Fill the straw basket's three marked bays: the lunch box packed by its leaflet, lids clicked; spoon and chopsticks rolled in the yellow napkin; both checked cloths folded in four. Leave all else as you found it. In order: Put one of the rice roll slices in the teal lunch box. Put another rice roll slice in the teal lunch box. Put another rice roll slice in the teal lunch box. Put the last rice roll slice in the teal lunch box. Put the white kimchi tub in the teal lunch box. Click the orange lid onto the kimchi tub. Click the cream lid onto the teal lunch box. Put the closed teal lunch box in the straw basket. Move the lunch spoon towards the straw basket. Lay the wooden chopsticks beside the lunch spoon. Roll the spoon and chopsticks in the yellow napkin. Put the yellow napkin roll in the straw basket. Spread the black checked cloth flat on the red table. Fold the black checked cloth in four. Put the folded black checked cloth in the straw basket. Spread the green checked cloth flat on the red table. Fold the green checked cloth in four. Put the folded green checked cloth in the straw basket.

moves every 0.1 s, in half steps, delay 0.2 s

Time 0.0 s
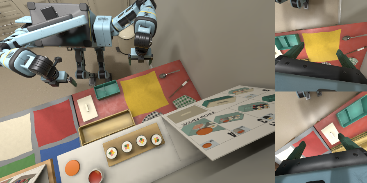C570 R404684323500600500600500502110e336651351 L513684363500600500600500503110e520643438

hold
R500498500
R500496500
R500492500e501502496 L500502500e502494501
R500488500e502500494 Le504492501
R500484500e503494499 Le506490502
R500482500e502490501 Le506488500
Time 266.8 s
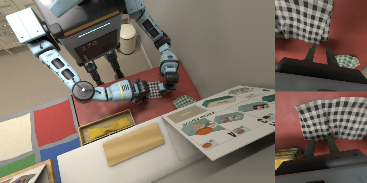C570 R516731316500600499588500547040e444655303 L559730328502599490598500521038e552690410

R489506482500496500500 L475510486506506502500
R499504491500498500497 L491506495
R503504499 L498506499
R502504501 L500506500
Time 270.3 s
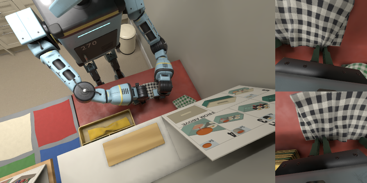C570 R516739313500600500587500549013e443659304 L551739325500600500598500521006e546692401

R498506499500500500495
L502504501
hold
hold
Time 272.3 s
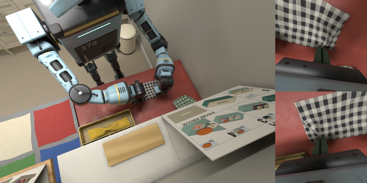C570 R512735316500600500594500535003e440657300 L553735330500600499593500536002e548693407

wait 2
R498506499 L501506498
R499512497 L503510499
R499514496 L503512499
R499512497500500500515 L503512499500500500515
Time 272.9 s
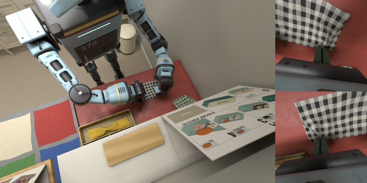C570 R512735316500600500594500535003e440657300 L553736330500600499593500536002e547693407

R493508496 L508510502
R487504494500500500519 L513504506500500500514
R487500494 L513500504
R490500497500500500508 L510500503500500500508
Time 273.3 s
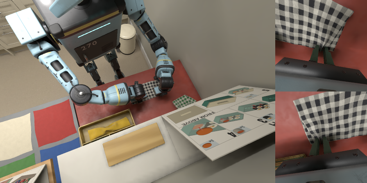C570 R511738315500600500594500535018e439659300 L554738330500600500593500536017e547693407

R492500498 L510500503
R492500498 L509500505
R492496498 L507498504
R495494496500500500509 L505494504500500500510
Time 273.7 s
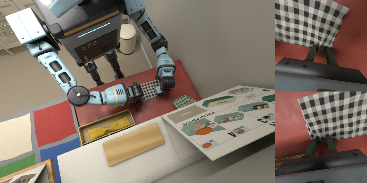C570 R509738314500600500594500535033e437658298 L556738331500600500593501536033e548693408

R503482499 L500482508497500497500
R511470505500500500508 L493470515491500495507
R514466509 L492466520489500496500
R511468505 L494470521490500497500
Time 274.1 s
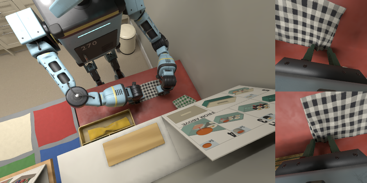C570 R508736313500600500594500535042e436657297 L557736332501600498593500536043e549693409

R508480502 L496482511
hold
hold
hold
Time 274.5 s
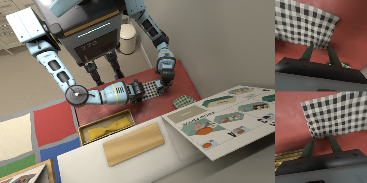C570 R510729315500600499594500535051e438654297 L556730336503600492593500536050e551693416

R500498500 L498498499
R501496498 L501496498
R501496498e500508487 L501496498e509510497
Re500518479 Le514524496
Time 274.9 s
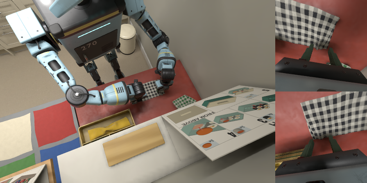C570 R510729315500600500594500535051e438654297 L556730336503600492593500536050e551693415

R498500499e501524475 L499502502500500500500e514534494
Re501518475 Le516532490
Re503524476 Le514536488
R500500500e503526478 Le515538486
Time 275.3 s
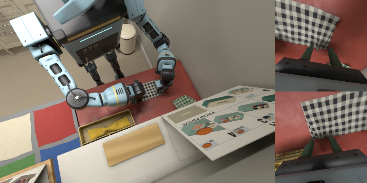C570 R510729314500600500594500535051e438657294 L556730336503600492593500536050e553697414

Re504524480 L501498498e514536483
R500500500e503522484 L500500500e511532485
R500500500e504520489 Le510526488
Re502516492 L500502500e511516493
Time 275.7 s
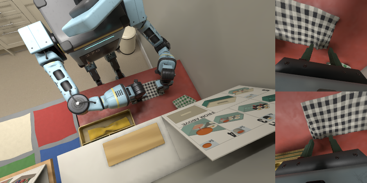C570 R510729314500600500594500535051e438663289 L556730336503600492593500536050e556706411

R500502500 Le511506497
hold
hold
hold
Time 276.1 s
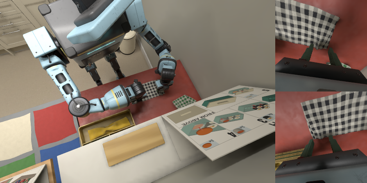C570 R510729314500600500594500535051e439666287 L556730336503600491593500536050e558709410

hold
hold
R511502504504500501506 L486502519490500497507e513494538
R520502508505500504513 L474500538479500494514e526484577
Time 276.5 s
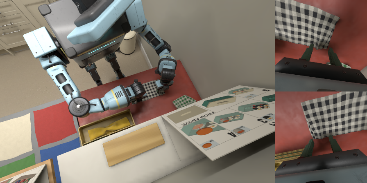C570 R510729314500600500594500535051e439666287 L556730336503600492593500536050e558709410

R524500511505500504500 L471498546476500490500e531474589
R526500510506500502507 L470500543477500493506e520476586
R525502508506500502500 L469500541477500493500e504486581
R527502508506500502507 L467500538477500493507
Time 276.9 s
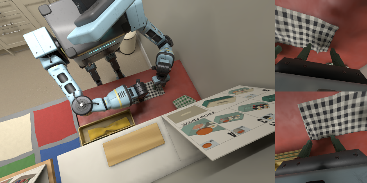C570 R514729316498600503594501534064e442667289 L551730342509597479593499536064e563706423

R533504514 L455502524481502494500
R543504517502500501507 L443504503483502495507
R547506517500500500500 L435506493485502495500
R545506516 L438508489487502496500
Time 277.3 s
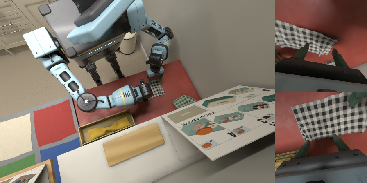C570 R520730318497600507594501535078e448668294 L544730350514592464593500536077e563705437

R534508513 L449508488
R520510508 L459510490498500499500
R513510506 L464508489
R511510505 L466508489
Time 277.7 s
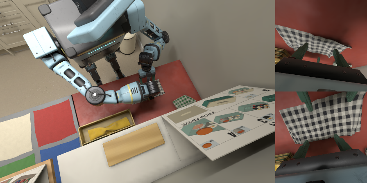C570 R529731322497600507594501535085e456668303 L530732348516588455594501535084e556712435

R507510504 L479508494
R504510501 L492508498
L500506500
hold
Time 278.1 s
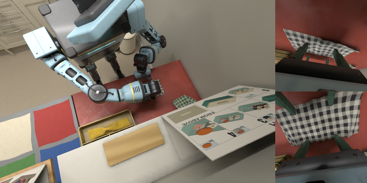C570 R532733323497600507594501534085e458669306 L524733346517588455594500535084e552717430

hold
hold
R499512502 L506510502
R499522502 L510520503
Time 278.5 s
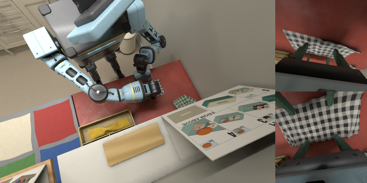C570 R532734323497600507594501535085e458670306 L524734346516588455594500535084e552717430

R499522502 L505518504
R500514500 L502512501
R498510499 L500510500
R500510500 L500510500
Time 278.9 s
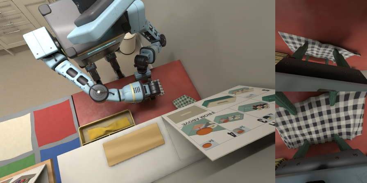C570 R532738323497600507594501535085e458671307 L525737346516588455594500535084e552716433

hold
hold
hold
R498508499500500500490 L500506500499500502490
hold
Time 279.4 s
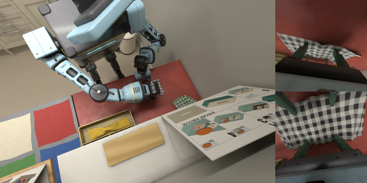C570 R532738323497600506594500535085e458672307 L525738346517588455594500535084e552716434

hold
hold
R500508500502500501490 L498506499501500503490
L498506499501500503490
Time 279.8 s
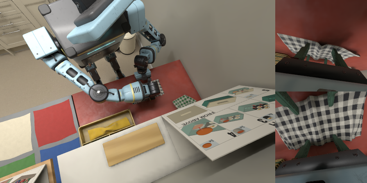C570 R532738323498600506594500535075e458672307 L525738346517587454594500535074e552716434

hold
hold
R500508500500500500490 L498506499501500503492
R500508500500500500490
hold
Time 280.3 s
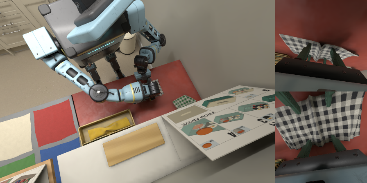C570 R532738323497600507594500535065e458672307 L525738346517587455594500535064e552716434

hold
R500508500502500501490 L500506500499500502490
R500508500502500501490
hold
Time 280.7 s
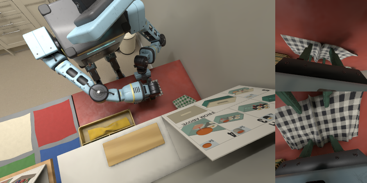C570 R532738323498600506594500535056e458672307 L525738346517587455594500535057e552716434

hold
R498508499500500500492 L498506499501500503490
L498506499501500503490
hold
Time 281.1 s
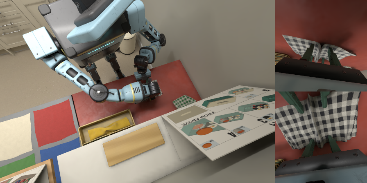C570 R532738323498600507594500535040e458672307 L525738346517587454594500535040e552716434

hold
R500508500499500502490 L500506500502500501492
R500508500499500502490
hold
hold
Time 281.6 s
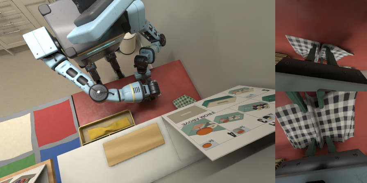C570 R532738323497600506594500535029e458672307 L525738346517587455594500535029e552716434

R498508499502500501491 L501506498499500502490
L501506498499500502490
hold
L500506500
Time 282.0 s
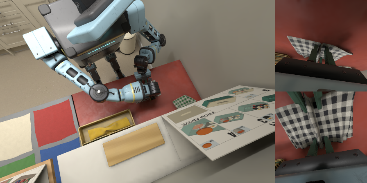C570 R532738323497600506594500535020e458672307 L525738346517587454594500535020e552716434

R499508497500500500492 L500506500502500501493
hold
hold
hold
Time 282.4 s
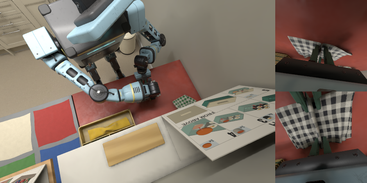C570 R532738323498600507594500535014e458672307 L525738346517587454594500535013e552716434

R498508499499502502493 L500506500502500501493
R498508499499502502493 L500506500502500501493
hold
hold
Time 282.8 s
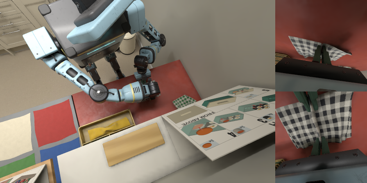C570 R532738323497600506594500534007e458672307 L525738346517587455594500535006e552716434

hold
L500504500500500500490
hold
hold
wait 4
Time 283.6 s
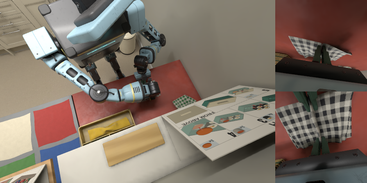C570 R532738323497600506594500534007e458672307 L525738346517587454594500535006e552716434

hold
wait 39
R500496494 L502492494502502501500
R500482487 L503480490504502501500
R500472485502502501500 L504472489504502501500
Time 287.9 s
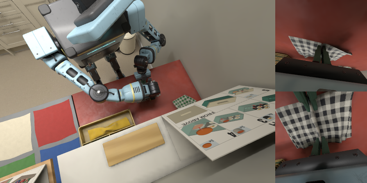C570 R532738323497600506594500534007e458672307 L525738346517587454594500535005e552716434

R498468487502504501500 L502468488502504501500
R495464484501508498500 L499464483503508499500
R491460476503512497500 L500462479503512497500
R489460474503514497500 L499460477503512497500
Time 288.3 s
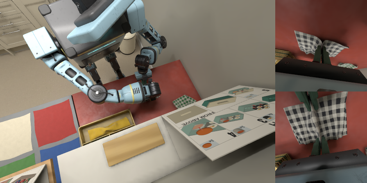C570 R532732320497600507595500532007e458669305 L525732343515588456595500532005e553716428

R489462476503512497500 L498462479503512497500
R493476487 L500476487
hold
R500500500500502500500 L500500500500502500500
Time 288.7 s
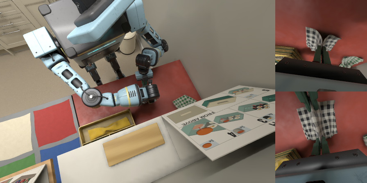C570 R529724315501600509597497523007e453665299 L525723338513589457597497523005e555714418

L499502502
hold
hold
R494488492503508497500 L500486492501510496500e513486485
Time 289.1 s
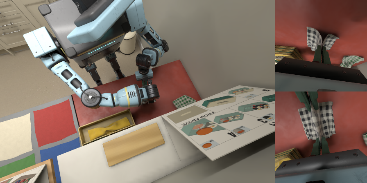C570 R529723314501600509597497522007e452665298 L525723339513589457597497523005e555714417

R488472484504518495500 L503472482502518494500e530468472
R484466478504522493500 L503466478502522494500e539456470
R483468480504522493500 L502468480502524494500e537452474
R485466481504524495500 L503468482502524492500e533452475
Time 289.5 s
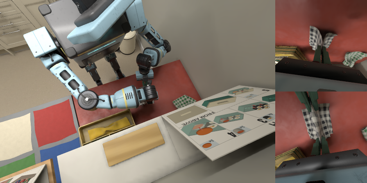C570 R527719312505599511599494514007e450664295 L525719336512589456599494514004e558710414

R485466481504524495500 L503468482502522492500e524458476
R483466480504522493500 L502466480500522494500e524458478
R485470481504520495500 L501470482500522494500e525456480
R491482489503512497500 L501482490e516472488
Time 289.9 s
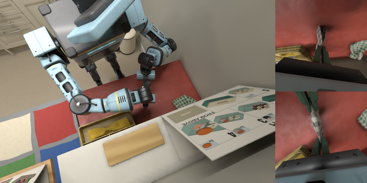C570 R524712308512599512599488496007e442661289 L526712332509589456599488496004e565700408

L501494498500504500500
L500500500
hold
hold
